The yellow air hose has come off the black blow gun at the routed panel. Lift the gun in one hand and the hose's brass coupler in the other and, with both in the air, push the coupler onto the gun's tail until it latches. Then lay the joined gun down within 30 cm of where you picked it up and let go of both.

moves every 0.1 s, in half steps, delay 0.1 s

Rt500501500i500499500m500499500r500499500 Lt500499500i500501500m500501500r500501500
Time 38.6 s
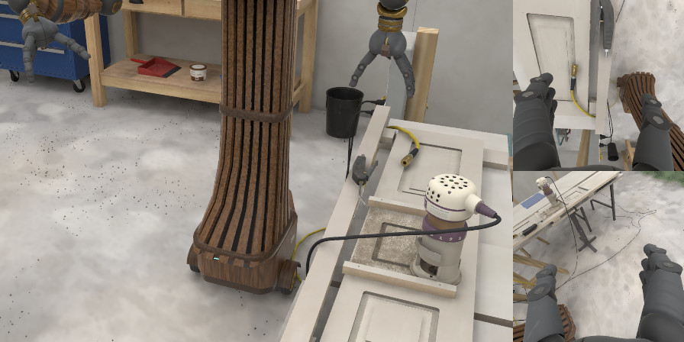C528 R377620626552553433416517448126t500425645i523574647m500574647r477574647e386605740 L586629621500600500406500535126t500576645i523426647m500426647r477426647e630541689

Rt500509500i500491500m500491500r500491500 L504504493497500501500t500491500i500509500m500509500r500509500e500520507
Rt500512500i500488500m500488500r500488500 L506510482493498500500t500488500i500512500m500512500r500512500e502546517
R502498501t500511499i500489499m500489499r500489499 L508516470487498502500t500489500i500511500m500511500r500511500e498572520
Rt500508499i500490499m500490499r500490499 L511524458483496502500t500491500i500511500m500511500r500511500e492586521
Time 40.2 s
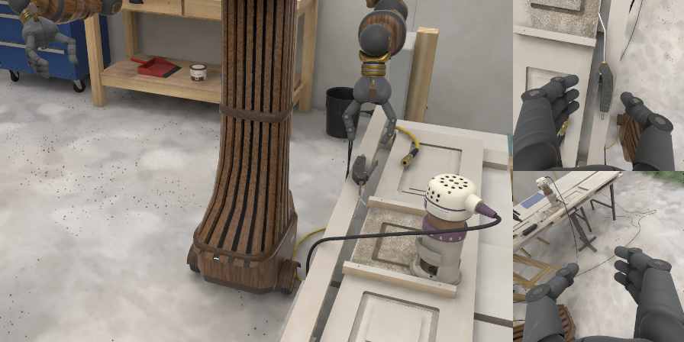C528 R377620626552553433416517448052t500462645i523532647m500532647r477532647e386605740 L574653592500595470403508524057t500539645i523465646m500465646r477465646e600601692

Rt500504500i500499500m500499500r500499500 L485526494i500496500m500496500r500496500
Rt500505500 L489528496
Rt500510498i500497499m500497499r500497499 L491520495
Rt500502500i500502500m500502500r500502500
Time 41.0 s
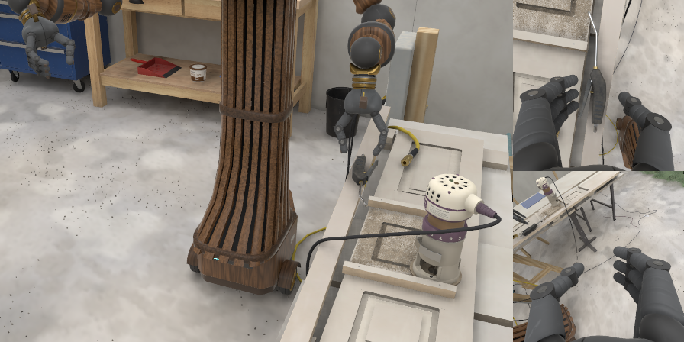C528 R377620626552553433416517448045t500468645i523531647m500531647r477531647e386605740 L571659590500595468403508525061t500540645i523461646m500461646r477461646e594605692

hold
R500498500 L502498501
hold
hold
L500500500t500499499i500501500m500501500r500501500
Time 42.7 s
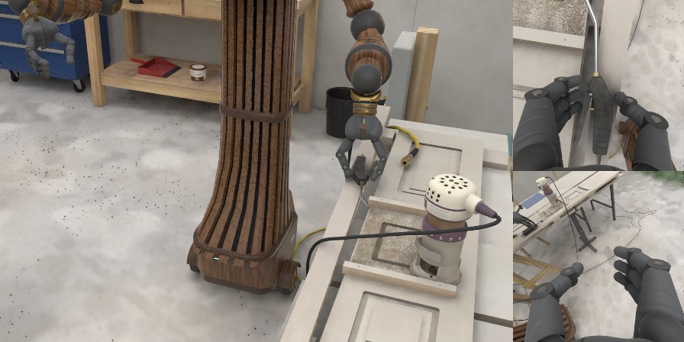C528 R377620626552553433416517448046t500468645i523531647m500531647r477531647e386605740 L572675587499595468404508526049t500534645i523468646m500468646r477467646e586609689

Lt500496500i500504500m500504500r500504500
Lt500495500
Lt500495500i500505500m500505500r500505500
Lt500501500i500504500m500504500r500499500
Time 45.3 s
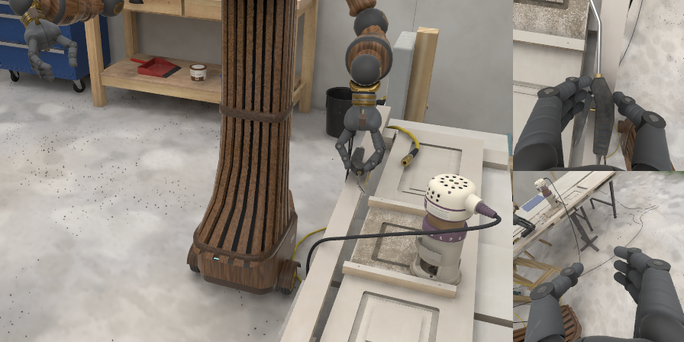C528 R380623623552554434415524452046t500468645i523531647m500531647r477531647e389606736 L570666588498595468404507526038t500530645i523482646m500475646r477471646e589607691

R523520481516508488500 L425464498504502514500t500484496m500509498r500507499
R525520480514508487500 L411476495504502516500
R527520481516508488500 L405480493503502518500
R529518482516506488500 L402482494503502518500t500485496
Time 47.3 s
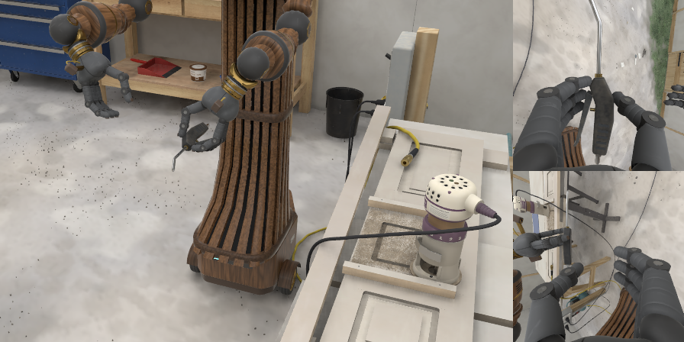C528 R420640605560569459426567505046t500468645i523531647m500531647r477531647e415602709 L464652583438577484423444531037t500530645i523481646m500475647r477471647e530606672

R544504491516504496500 L412498496503500515500
R538502494514504496500 L426498497502502513500
R529500498510504499500 L448498498501502510500
R519500499507502500500 L468496500500500507500
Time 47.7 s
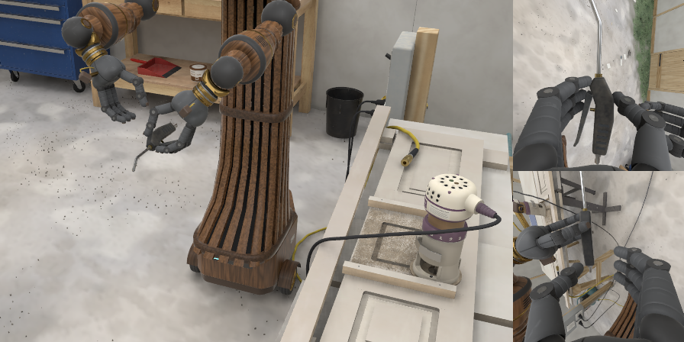C528 R430641603561572467429568518046t500468645i523531647m500531647r477531647e421599704 L443652581428568488432434531037t500530645i523481646m500475647r477471647e518595665

R509500501 L486498501
R503498499
R500498500
hold
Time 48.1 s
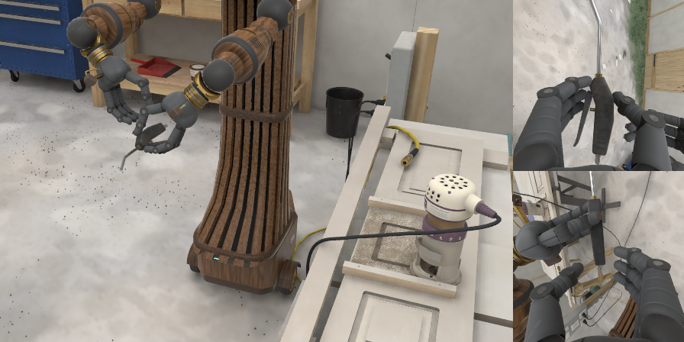C528 R432642603561573468429568520046t500468645i523531647m500531647r477531647e422598704 L440652581427567488433432531037t500530645i523481646m500475647r477471647e517594665

Rt500501500i500499500m500499500r500499500 L502498501
R504504500t500506499i500497499m500497499r500497499
R508510498499500502500t500501500i500499500m500499500r500499500
R516518493497500505500t500508498i500496499m500496499r500496499
R521524491499500506500t500503500i500496500m500496500r500496500
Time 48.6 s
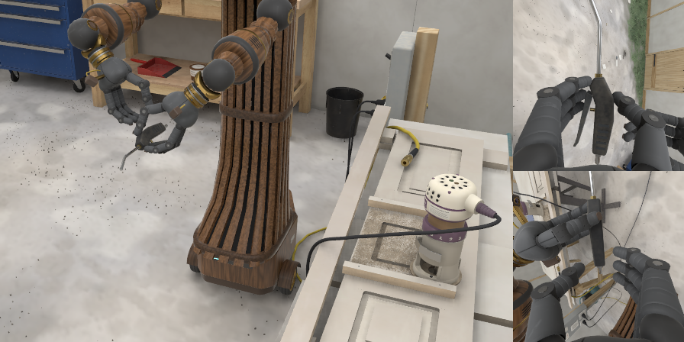C528 R433643602560573468428567519042t500470645i523530646m500530646r477530646e423598703 L440652581427567487433432531037t500530645i523481646m500475647r477471647e517595665

R527528490499500506500t500504500i500498500m500498500r500498500
R526528487t500514497i500492499m500492499r500492499
R522526490499500502500t500503500i500498500m500498500r500498500
R517520491499500502500t500513496i500492498m500492498r500492498
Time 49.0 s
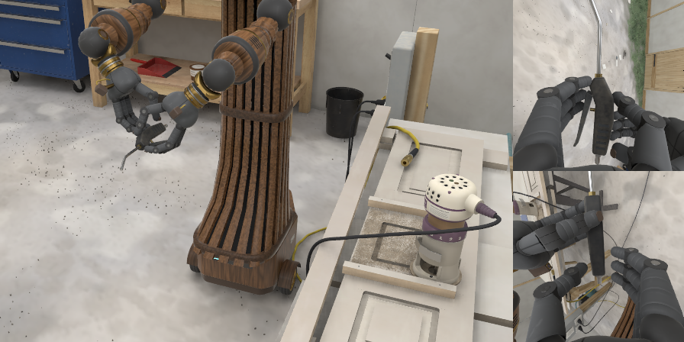C528 R439650600557575467426565518028t500479643i523524646m500524646r477524646e427597701 L440652581427567487433432531037t500530645i523481646m500475647r477471647e517595665

R510514494t500493502i500502501m500502501r500502501
R506508497t500491502i500502501m500502501r500502501
R503504499t500488503
R502500501t500494501
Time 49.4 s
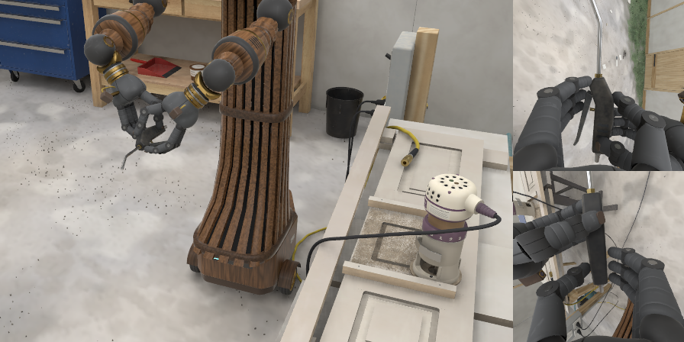C528 R441653598557575467426564518031t500475645i523524646m500524646r477524646e427596700 L440652581427567487433433531037t500530645i523481646m500475647r477471647e517595665

Rt500499500
Rt500506500i500495500m500495500r500495500
Rt500506500
Ri500495500m500495500r500495500
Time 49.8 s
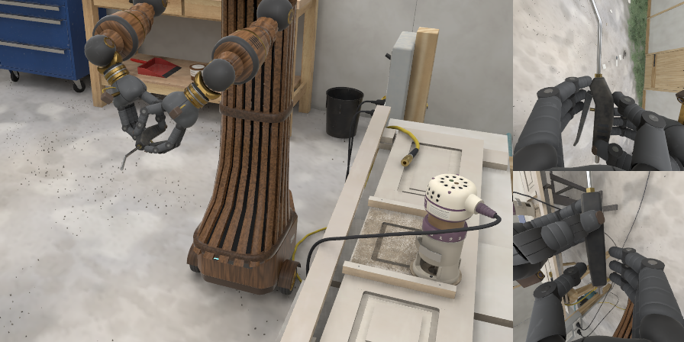C528 R441653598557575467426564518029t500475645i523522647m500522647r477522647e427596700 L440652581427567488433432531037t500530645i523481646m500475647r477471647e517595665

Rt500506500i500495500m500495500r500495500
Rt500506500i500495500m500495500r500495500
Ri500495500m500495500r500495500
Rt500502500i500499500m500499500r500499500
Rt500515494i500493497m500493497r500493497
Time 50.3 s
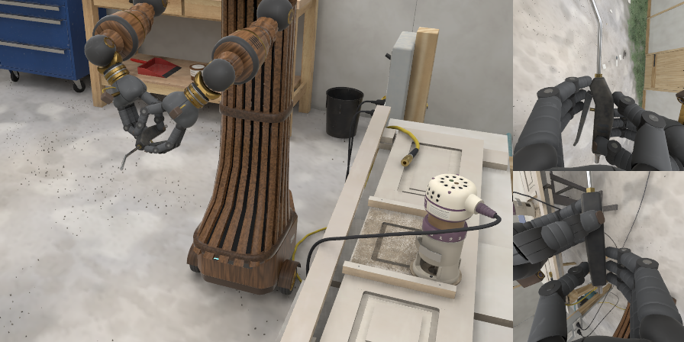C528 R441653598557575467426564518021t500479646i523517647m500517647r477517647e427596700 L440652581427567487433433531037t500530645i523481646m500475647r477471647e517595665

Rt500528486i500486494m500486494r500486494
Rt500536478i500481491m500481491r500481491
Rt500535479i500481492m500481492r500481492
Ri500481492
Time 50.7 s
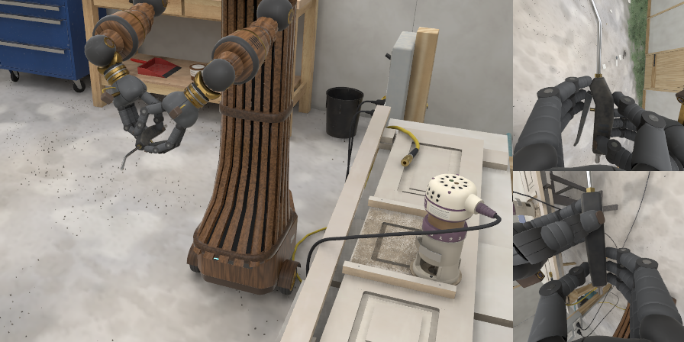C528 R441653598557575467426564518017t500481644i523516646m500516646r477516646e427596700 L440652581427567488433433531037t500530645i523481646m500475647r477471647e517595665

Rm500480492r500480492
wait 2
Lt500493499i500504499m500505499r500504499
L502496501t500499500i500501500m500501500r500501500
Lt500501500i500498500m500498500r500498500
Lt500502500i500497500m500497500r500497500
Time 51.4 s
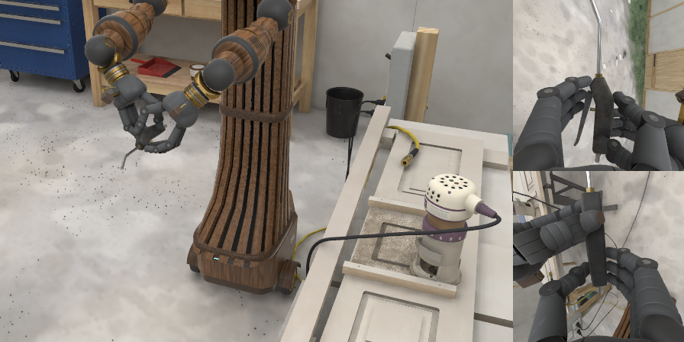C528 R441653598557575467426564518017t500481644i523516646m500516646r477517646e427596700 L440652581427567487433433531040t500531645i523481647m500474647r477470647e517595665

L503498502t500503500i500496500m500496500r500496500
L506496501t500507500i500489500m500492500r500493500
L510492503t500505500i500487500r500496500
L516486505i500489500r500498500
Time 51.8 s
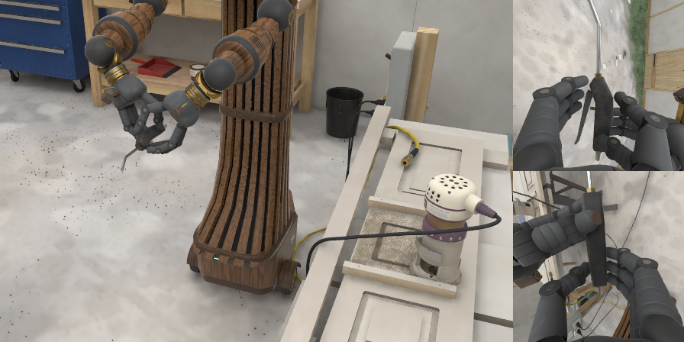C528 R441653598557575467426564518017t500482644i523517646m500517646r477517646e427596700 L441651581427567488433432531051t500536645i523471647m500467647r477464647e518596666

L531482506501500498500
L550478510500502496500t500495500i500503500m500505500r500505500
L569482517498502492500
L582490522498502487500t500495500r500505500
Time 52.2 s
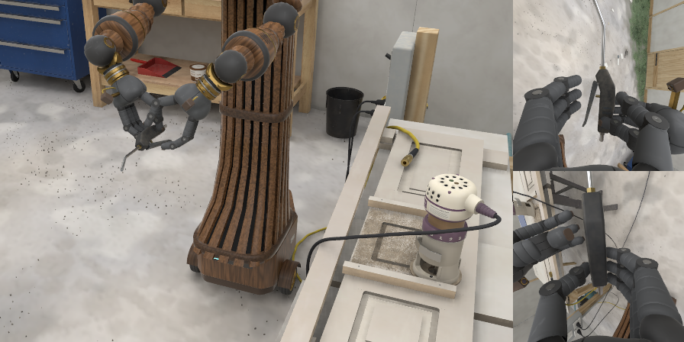C528 R441653598557575467426564518017t500482644i523517646m500517646r477517646e427596700 L452647584429569488431435532048t500534645i523469647m500469647r477467647e524603671

L592498525498502483500t500497499m500502499r500502499
L594504524498504480500t500492498i500504499m500504499r500505499
L598510526498504480500t500499500i500501500m500501500r500502500
R500498500 L598510526498502480500
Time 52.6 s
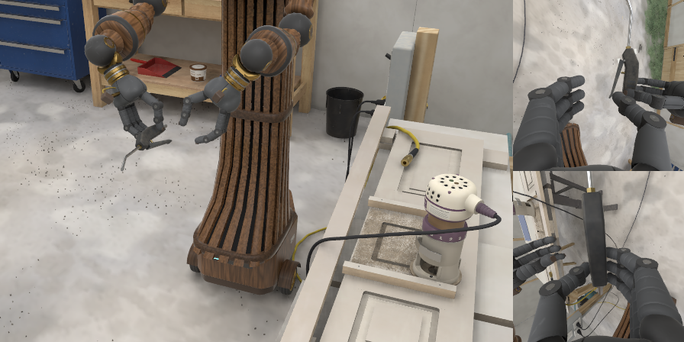C528 R441653598557575467426564518017t500482644i523517646m500517646r477517646e427596700 L473648589439579487423446535039t500529644i523472646m500472646r477471646e536611677

R499496497497500501500 L598510526496502479500m500499500
R497494494493502500500 L598508526496504479500
R492490486487504499500 L598508526498504480500
R489488480482504499500 L598510526498504480500
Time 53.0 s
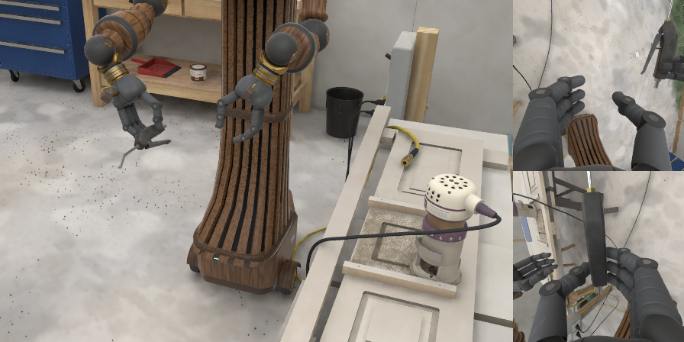C528 R440652596557573462426565516017t500482644i523517646m500517646r477517646e427596701 L495650595452587486416460537041t500530645i523471647m500471646r477471647e549615683

R487486474479504500500 L598510526499504478500
R486484471477506500500 L598510526499502478500
R486484469475506499500 L598510526496502479500
R486484469475506499500 L600510527496504479500
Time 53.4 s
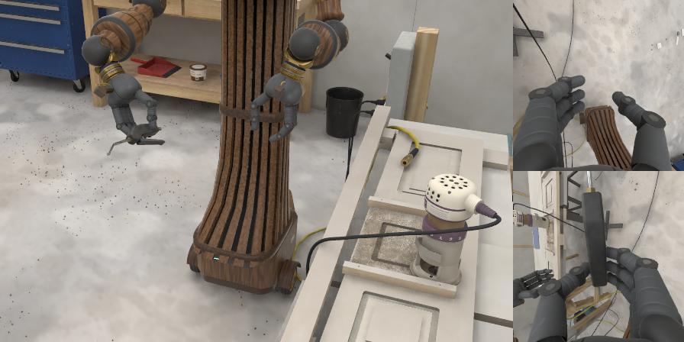C528 R437649589555565448427568507017t500482644i523517646m500517646r477517646e426597702 L517653601466593485412475540042t500531645i523471647m500471646r477471647e565616689

R486482469473506498500 L598510526498504480500
R486484471475506499500 L598510526498502480500
R487486474478506499500 L598510526496502479500
R488486477480506498500 L598510526497504477500
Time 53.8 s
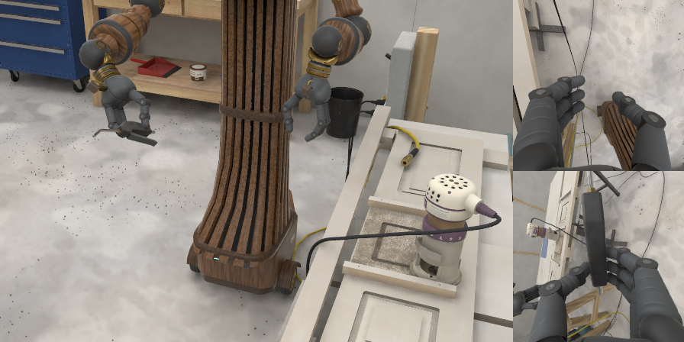C528 R434645582553554435427569498017t500482644i523517646m500517646r477517646e424597702 L540655606481597482410490542042t500531645i523471647m500471646r477471647e582613695

R491490483487504499500 L598510526499504478500
R494492490490502501500 L598510526498502480500
Rt500533481i500480491 L598510526496502479500
R500498500 L599510529496504479500
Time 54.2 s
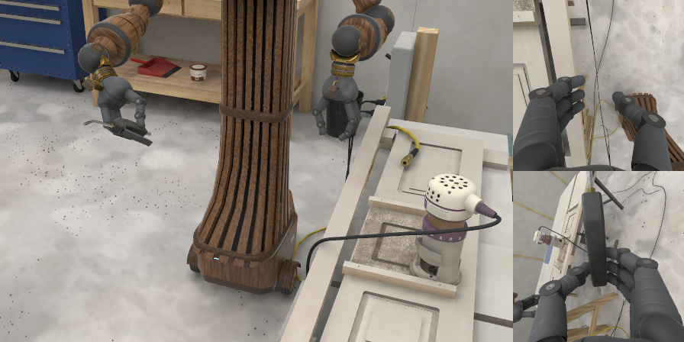C528 R432644579552549430427569494017t500482644i523517646m500517646r477517646e424596701 L562658612496598480411506545042t500531645i523471647m500471646r477471647e600605701

L599510529498502480500
L598510526498502480500
L598510526498504480500
L598512526498502480500
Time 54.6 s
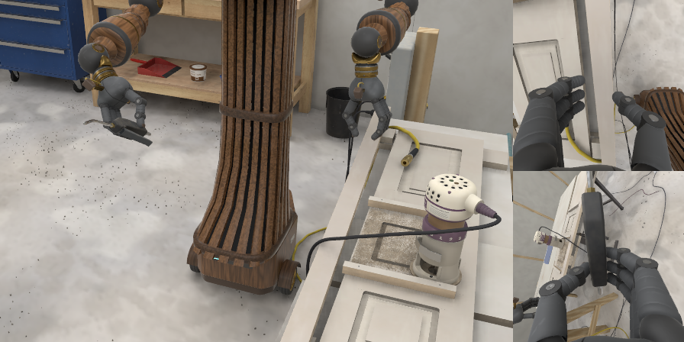C528 R433644579552549430427569494017t500482644i523517646m500517646r477517646e424596701 L584660618511597478414520547042t500531645i523471647m500471646r477471647e617591706

L594516524501502487500
L589520521505502496500
L578522517507500504500
L564524514509500508500
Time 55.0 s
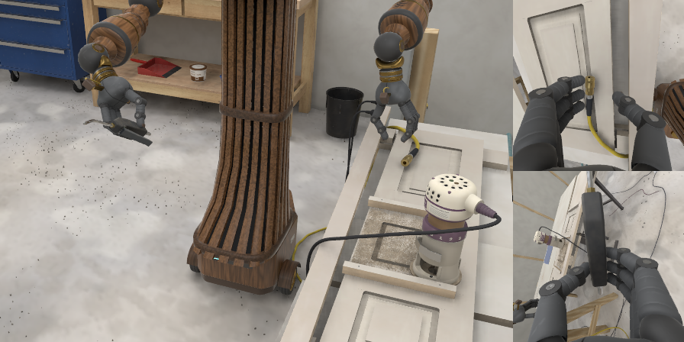C528 R433644579552549430427569494017t500482644i523517646m500517646r477517646e424596701 L604665623515597481415523548042t500531645i523471647m500471646r477471647e627575706

L543520509508500509500
L527514506507500508500
L514506504
L503500502
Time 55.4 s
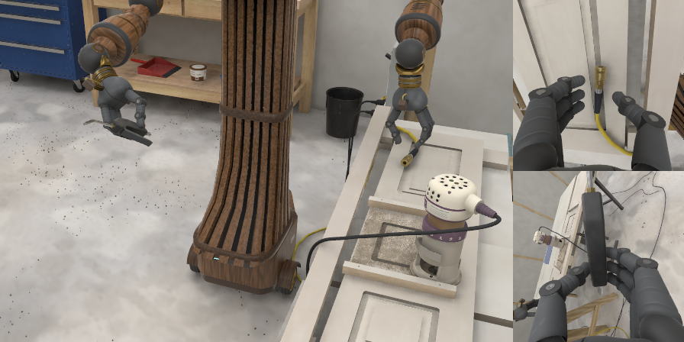C528 R433644579552549430427569494017t500482644i523517646m500517646r477517646e424596701 L611668624509598485414515549042t500531645i523471647m500471646r477471647e628572706

hold
hold
hold
hold
L500504500502502501500t500497499i500502499m500501500r500502499
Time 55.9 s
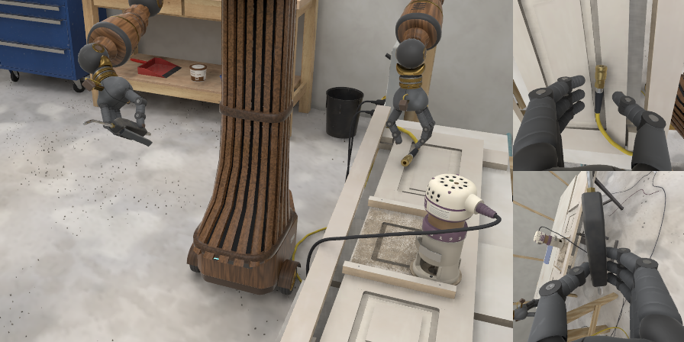C528 R433644579552549430427569494017t500482644i523517646m500517646r477517646e424596701 L611668624510598485414516549042t500531645i523471647m500471646r477471647e628572706

L501512498505504503500t500490498i500505499m500504500r500505499
L502522497509504505500t500496499i500502500m500501500r500502500
L502532497512506507500t500489497i500506499m500506499r500506499
L503536495513506510500t500499500i500501500m500501500r500501500
